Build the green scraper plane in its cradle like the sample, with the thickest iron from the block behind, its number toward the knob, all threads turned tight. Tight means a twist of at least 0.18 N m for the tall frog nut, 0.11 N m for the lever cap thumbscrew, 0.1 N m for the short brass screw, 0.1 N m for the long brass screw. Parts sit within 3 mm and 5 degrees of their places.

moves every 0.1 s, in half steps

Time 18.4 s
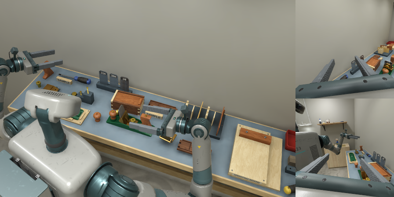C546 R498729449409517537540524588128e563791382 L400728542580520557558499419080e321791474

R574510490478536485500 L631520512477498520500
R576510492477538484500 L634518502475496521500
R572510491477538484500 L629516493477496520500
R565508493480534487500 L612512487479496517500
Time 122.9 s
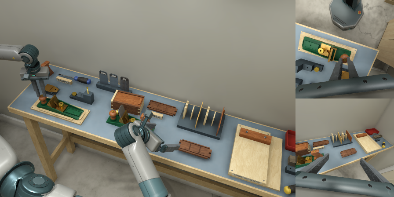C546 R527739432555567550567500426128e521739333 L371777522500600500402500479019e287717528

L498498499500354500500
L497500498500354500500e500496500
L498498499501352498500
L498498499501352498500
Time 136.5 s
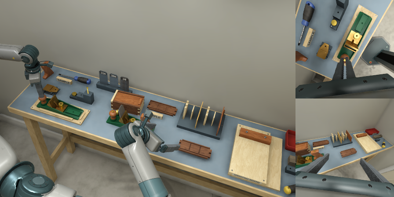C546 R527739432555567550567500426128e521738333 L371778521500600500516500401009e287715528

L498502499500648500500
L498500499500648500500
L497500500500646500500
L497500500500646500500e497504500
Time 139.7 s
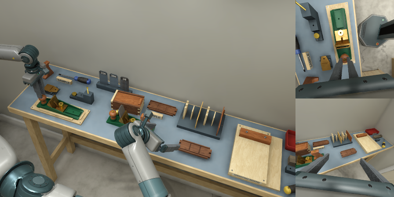C546 R527739432555567550567500426128e521738333 L371778522500600500474500403019e287716528

L498498499500362500500e500492500
L498500499500362500500
L498498499501362498500
L498498499501376498481
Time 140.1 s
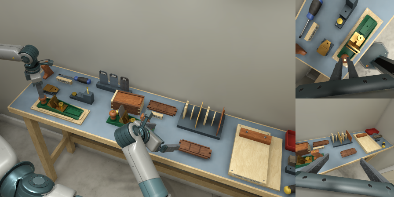C546 R527739432555567550567500426128e521739333 L371778522500600500549500413017e286715528

L498498499500448500500
L498498499500532500500
L498500499500596500500e502500501
L498500499500626500500
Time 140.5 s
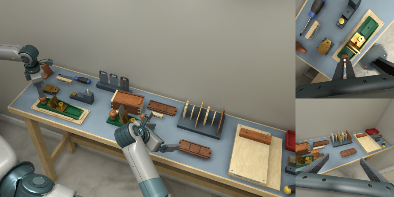C546 R527739432555567550567500426128e521738333 L371778522500600500546500411009e286716528

L498500499500636500500
L498500499500638500500
L498500499500638500500e502504501
L498500499500638500500
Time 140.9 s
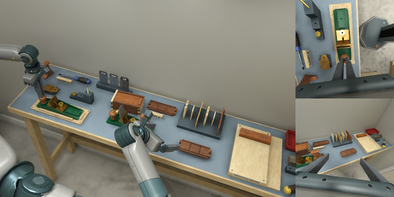C546 R527739432555567550567500426128e521738333 L371778522500600500462500408009e287716528

L498500499501638498500
L498500499500640500500
L498500499500640500500e502502501
L498500499500640500500
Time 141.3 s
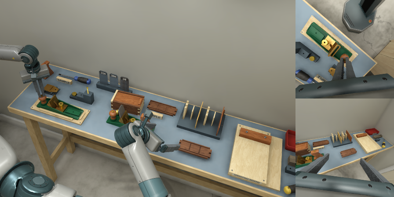C546 R527739432555567550567500426128e521738333 L371778522500600500412500453009e287717528

L498500499500638500500
L498500499500638500500
L498500499500638500500e502504501
L498498499500638500500
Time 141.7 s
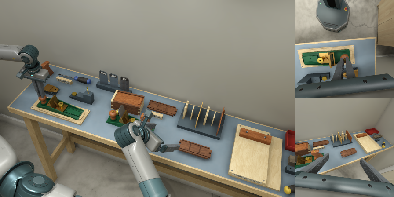C546 R527739432555567550567500426128e521738333 L371778522500600500404500528009e287717528

L498498499501640498500
L498498499501632498500e503502500
L497498498501596498500
L497498498500554500500
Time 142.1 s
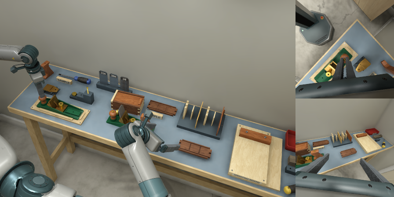C546 R527739432555567550567500426128e521738333 L372778522501600500450500587009e286717528

hold
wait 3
L498498499500500500500
hold
hold
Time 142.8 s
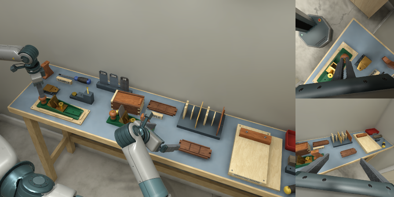C546 R527739432555567550567500426128e521738333 L372778522501600500455500589009e286717528

hold
hold
hold
hold
hold
L498498499500500500510
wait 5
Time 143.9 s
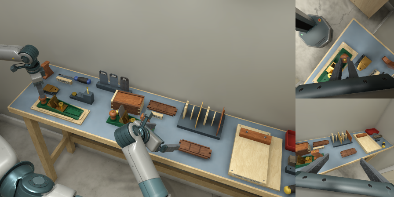C546 R527739432555567550567500426128e521738333 L372778522501600500455500589019e287717528

hold
L498494499
L497468498
L494442498500492500500
L495444496500454500500
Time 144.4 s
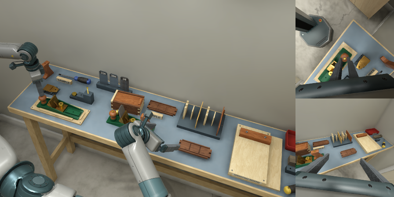C546 R527739432555567550567500426128e521738333 L371774522501600500454500589019e287716528

L497464498499412502500
L497488498499378502500e504488501
L497496500499362502527e507488501
L498498499500358500500
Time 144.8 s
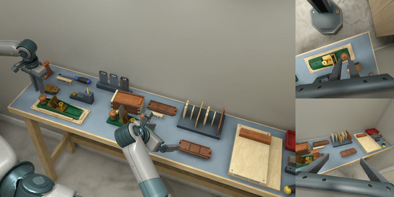C546 R527739432555567550567500426128e521738333 L371770522500600500409500541039e287713528

L498498499500356500500
L498498499500356500500
L498498499500356500500e500490500
L498498499500356500500
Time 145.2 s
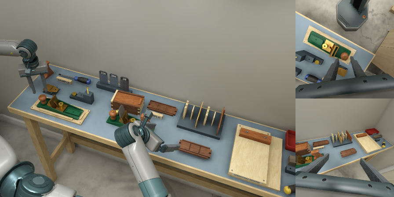C546 R527739432555567550567500426128e521738333 L371770522500600500407500462046e287713528

L498498499500356500500
L498500499500356500500
L498500499500356500500e500492500
L498498499500354500500
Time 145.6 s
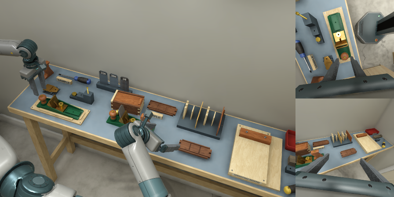C546 R527739432555567550567500426128e521738333 L371770522500600500454500411046e287711528

L496498502501360498500
L491498521507390491500
L485498544512422484500
L481496562519448479500
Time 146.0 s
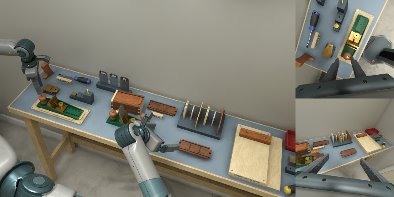C546 R527739432555567550567500426128e521738333 L370770526504600505523504403046e284711527

L477496571520460478500
L477496574523464478500
L477496574523466478500
L477496574523466478500
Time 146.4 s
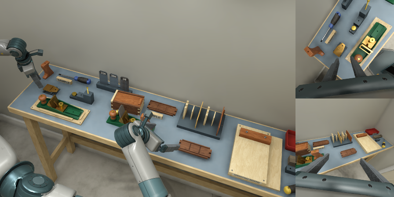C546 R527739432555567550567500426128e521738333 L367770538514597518544511411046e274713523

L477494574522466476500
L475494572520466475500
L477494574520468475500
L477494574520468472500e453510470
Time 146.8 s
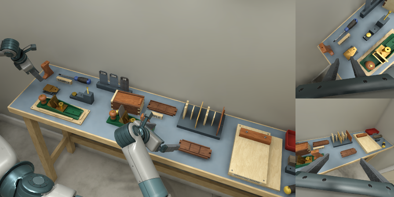C546 R527739432555567550567500426128e521738333 L363769550522592532561513422046e265715518

L477494574520468472500e453508470
L475492572519468469500
L475492572518468468500
L475492572518470468500
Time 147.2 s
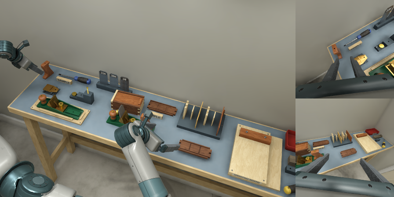C546 R527739432555567550567500426128e521738333 L359768563530584546576508436046e257717513

L477494571517470470500
L486508568514476476500
L497520562511482480500
L503520544507490488500
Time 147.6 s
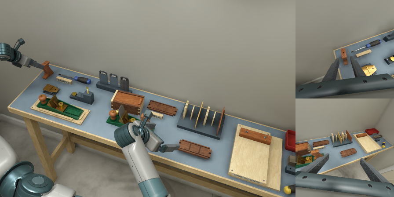C546 R527739432555567550567500426128e521738333 L357769573534576555584501446046e253719510

hold
hold
hold
L500498497
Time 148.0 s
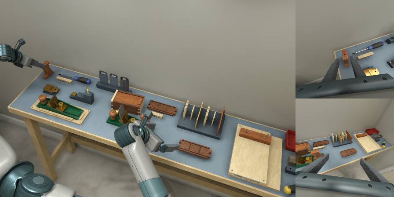C546 R527739432555567550567500426128e521738333 L358771576535574557585500448046e254720510

hold
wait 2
L501498496
hold
hold
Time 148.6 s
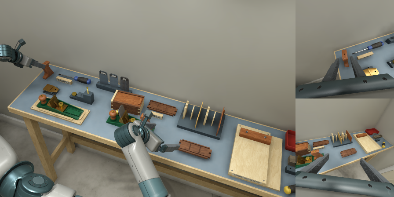C546 R527739432555567550567500426128e521738333 L358771575535574557585500448046e254720510

L501498498
hold
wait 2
L507516513
L519534528
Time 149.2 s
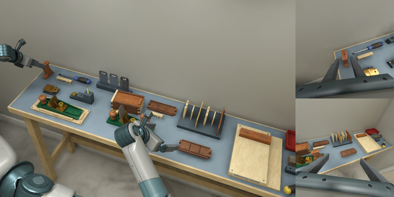C546 R527739432555567550567500426128e521738333 L359771576535574557585500448046e254720510

L522544533
L521540532
L515530522
L509522517
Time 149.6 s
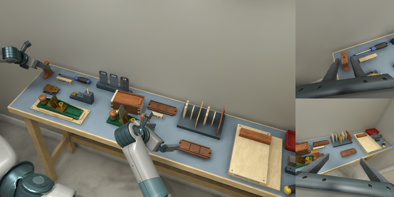C546 R527739432555567550567500426128e521738333 L362779581535574557585500448046e259722514

L507512511
hold
hold
L500500497500500500460
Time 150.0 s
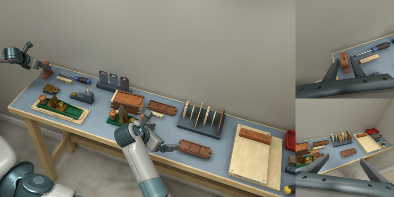C546 R527739432555567550567500426128e521738333 L363780583535574557585500448046e260723515

L500498497500500500460
L500498497500500500468
hold
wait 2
L501460498
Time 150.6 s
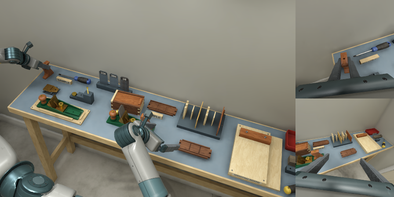C546 R527739432555567550567500426128e521738333 L363780583535574557585500448024e260723515

L506424499499504502500e505474507
L517390504499508502500e517466511
L532382505498516503500e529462518
L554390502496526505500e543464527
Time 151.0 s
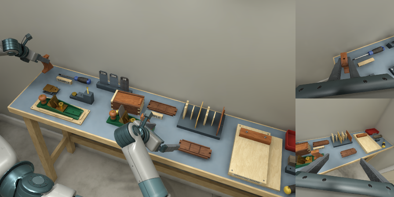C546 R527739432555567550567500426128e521738333 L365767584536575555583500445024e262719516

L573406495495536506500
L585432481494542508500
L590454464495544506500
L590474452496546505500
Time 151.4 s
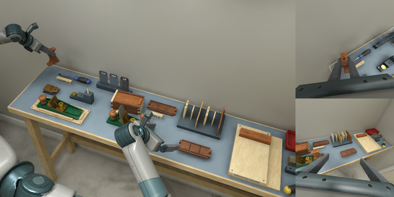C546 R527739432555567550567500426128e521738333 L378754582544579544570501428024e270714521

L589484443496546505500
L585492435496548502500
L583496428496548502500e549492522
L578498419497548500500
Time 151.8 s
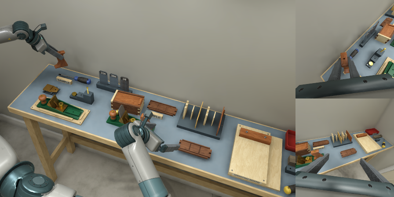C546 R527739432555567550567500426128e521738333 L393753572552581529548501412024e278713525

L573498412497548500500
L567498400498548499500
L563498392497548498500
L559498381498548496500
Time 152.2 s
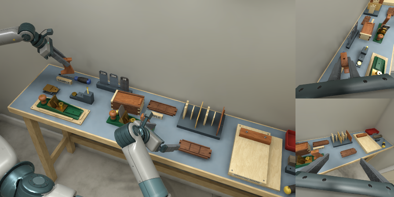C546 R527739432555567550567500426128e521739333 L404753557557581514523500403024e284713527

L554498374499548494500
L549502368498548493500e524506509
L543508366498548493500
L535520364499546492500
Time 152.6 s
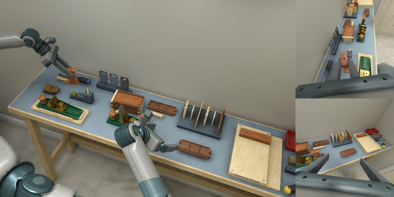C546 R527739432555567550567500426128e521739333 L413753536561579497496499400024e288714528

L526532362499544492500
L512550369499538492500
L499564379499534492500
L492574404499526492500
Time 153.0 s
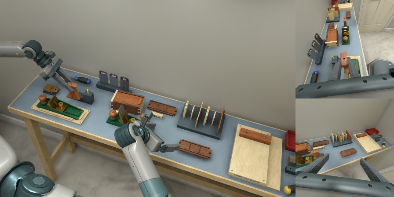C546 R527739432555567550567500426128e521739333 L416759517562577484476500403024e289719529

L491572431498518493500
L494552459498510496500
hold
L496508492
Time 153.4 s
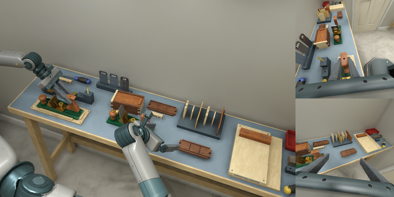C546 R527739432555567550567500426128e521739333 L415770506563574477466500406024e288725528

hold
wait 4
L497498500
hold
hold
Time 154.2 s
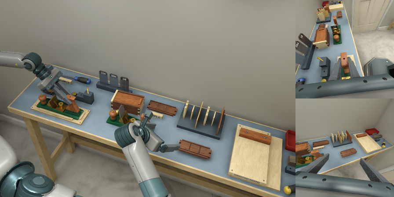C546 R527739432555567550567500426128e521739333 L415771506563574477466500406024e288725528

hold
L499506502491500498500
L499512504483500496500
L499516504483500496500
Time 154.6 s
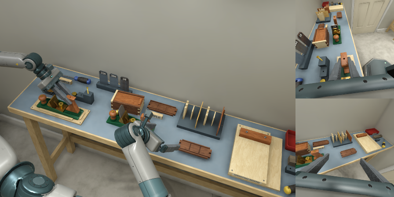C546 R527739432555567550567500426128e521739333 L415772506563572473466495406024e287726528

L500514503
L500508500
L497502500
L496500505
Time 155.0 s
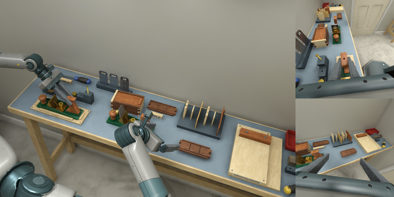C546 R527739432555567550567500426128e521739333 L415774507564571471466492406024e287728528

L494498508
L496498505503500500500
L497500500507500501500
L498502496514500501500e510486503
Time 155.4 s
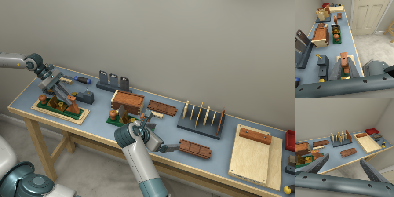C546 R527739432555567550567500426128e521739333 L415774507564571471466493406024e286728527

L499504492519500502500
L499506492
L499506494
L500502497
